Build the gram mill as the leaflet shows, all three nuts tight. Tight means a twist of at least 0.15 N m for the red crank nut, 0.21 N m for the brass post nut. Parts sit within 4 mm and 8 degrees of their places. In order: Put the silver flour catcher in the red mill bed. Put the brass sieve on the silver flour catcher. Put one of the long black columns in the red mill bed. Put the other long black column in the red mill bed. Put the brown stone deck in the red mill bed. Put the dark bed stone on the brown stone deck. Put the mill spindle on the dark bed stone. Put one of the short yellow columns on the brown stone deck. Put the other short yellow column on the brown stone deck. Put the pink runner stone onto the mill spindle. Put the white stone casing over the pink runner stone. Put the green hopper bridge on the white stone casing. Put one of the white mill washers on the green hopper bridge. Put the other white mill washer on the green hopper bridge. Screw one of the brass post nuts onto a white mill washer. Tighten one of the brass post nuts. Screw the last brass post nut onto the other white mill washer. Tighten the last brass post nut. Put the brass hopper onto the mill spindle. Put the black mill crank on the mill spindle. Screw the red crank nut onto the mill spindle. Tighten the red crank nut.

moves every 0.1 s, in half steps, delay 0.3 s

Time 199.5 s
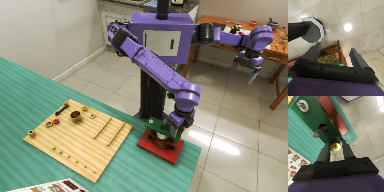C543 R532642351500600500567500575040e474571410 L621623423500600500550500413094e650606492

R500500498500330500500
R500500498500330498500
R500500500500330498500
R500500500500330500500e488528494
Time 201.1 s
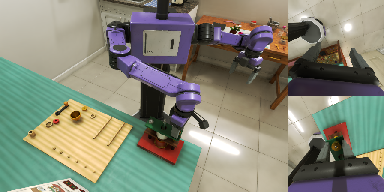C543 R532642351500600500447500415040e469586407 L621623423500600500550500413094e650606492

hold
hold
R500500500500550500460
R500500500500598500500e502492500
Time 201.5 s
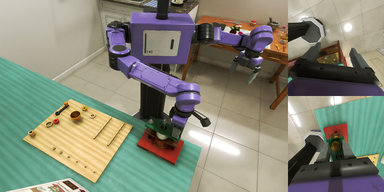C543 R532642351500600500452500412040e469586407 L621623423500600500550500413094e650606492

R500500500500640500500
R500500500500660500500
R500500500500666500500
R500500500500670500500e502476504
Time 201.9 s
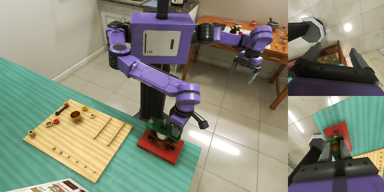C543 R532642351500600500425500434028e469585407 L621622423500600500550500413094e650606492

R500500500500670500500
R500500500500670500500
R500500500500670500500
R500500500500670500500e508472506
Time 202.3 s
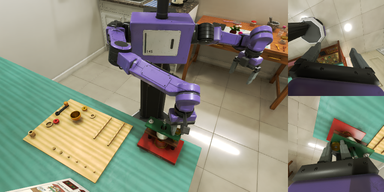C543 R532642351500600500400500502028e470582407 L621623423500600500550500413094e650606492

R500500500500672500500
R500500500500672500500
R500500502500672500500e508474508
R500500502500670500500
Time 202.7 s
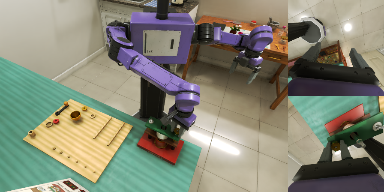C543 R532642351500600500446500584028e471577408 L621623423500600500550500413094e650606492

R500500502500670500500
R500500502500670500500
R500500502500670500500e516476510
R500500502500670500500
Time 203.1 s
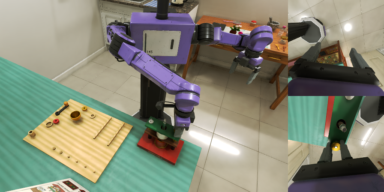C543 R532642351500600500519500598028e472574409 L621623423500600500550500413094e650606492

R500500502500670500500
R500500502500670500500
R500500502500672500500e522480512
R500500502500672500500
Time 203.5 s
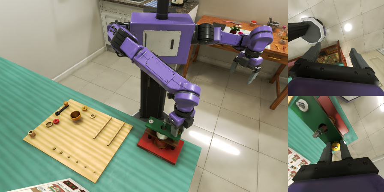C543 R532642351500600500592500539028e475569411 L621623423500600500550500413094e650606492

R500500502500672500500
R500500502500670500500
R500500502500670500500
R500500502500662500500e524488513
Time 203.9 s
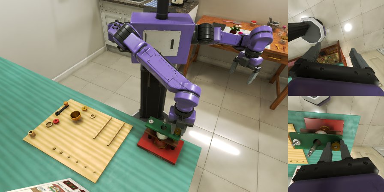C543 R532642351500600500594500465028e478567412 L621623423500600500550500413094e650606492

R500500502500622500500
R500500502500568500512
R500500502500488500500
R500500502500422500500
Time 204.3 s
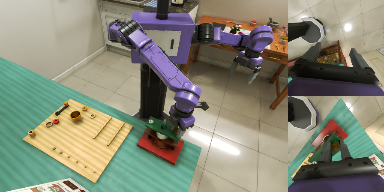C543 R532642351500600500527500404028e483564415 L621623423500600500550500413094e650606492

R500500500500374500500
R498500498500350500500
R498500498500342500500e472516485
R500500500500338500500
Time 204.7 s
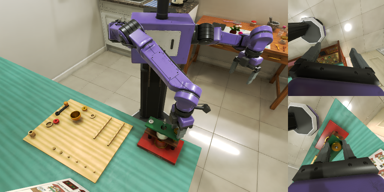C543 R532642351500600500536500407040e483564415 L621623423500600500550500413094e650606492

R500500500500338500500
R498500500500338500500
R498498500500338500500e476522487
R498498500500338500500
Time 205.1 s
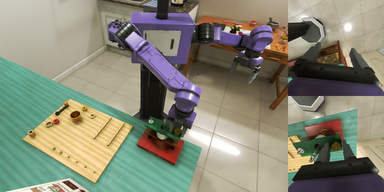C543 R532642351500600500596500470040e478567412 L621623423500600500550500413094e650606492

R500500500500338500500
R500500500500338500500
R500500500500338500500e482528488
R500500500500338500500
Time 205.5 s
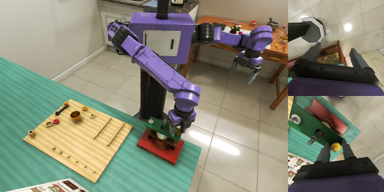C543 R532642351500600500586500550040e475570411 L621623423500600500550500413094e650606492

R500500498500338500500
R498500498500338500500
R498500498498338500500e486528490
R500500500500338500500
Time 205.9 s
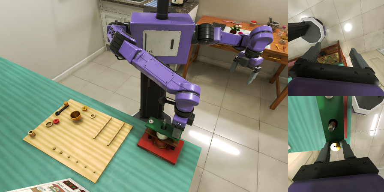C543 R532642351500600500531500595040e473573409 L621623423500600500550500413094e650606492

R500500500498338500500
R500500500500338500500
R500500500500338500500e490528496
R500500500500338500500
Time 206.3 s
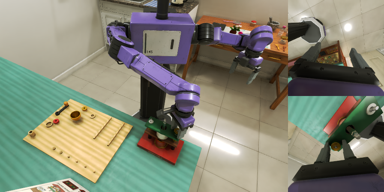C543 R532642351500600500442500582040e471578408 L621623423500600500550500413094e650606492

R500500500500338500500
R500500498500338500500e496528498
R500500500500338500500
R500500500500346500500
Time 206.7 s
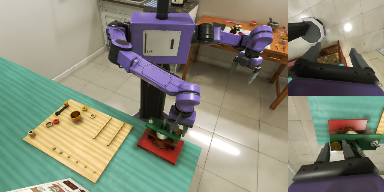C543 R532642351500600500403500523040e470581407 L621623423500600500550500413094e650606492

R500500500500384500500
R500500500500428500500
hold
hold
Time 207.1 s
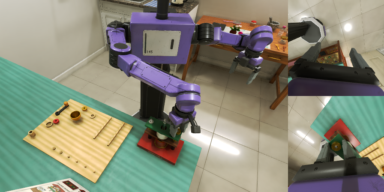C543 R532642351500600500421500439040e470585407 L621623423500600500550500413094e650606492

hold
hold
hold
R498500500500548500460e498500500
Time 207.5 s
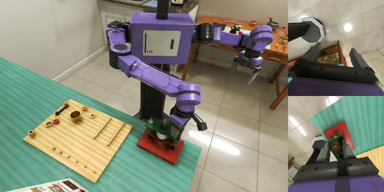C543 R532642351500600500430500428040e470585407 L621623423500600500550500413094e650606492

R498500500500594500500
R500500502500636498500
R500500500500656500500e500478504
R500500500500662500500
R500500500500666500500
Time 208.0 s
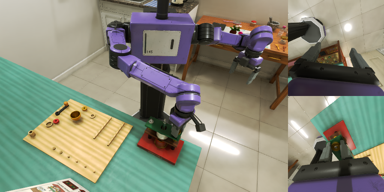C543 R532642351500600500415500447028e470584407 L621623423500600500550500413094e650606492

R500500502500666500500e502476504
R500500502500666500500
R500500502500666500500
R500500502500666500500
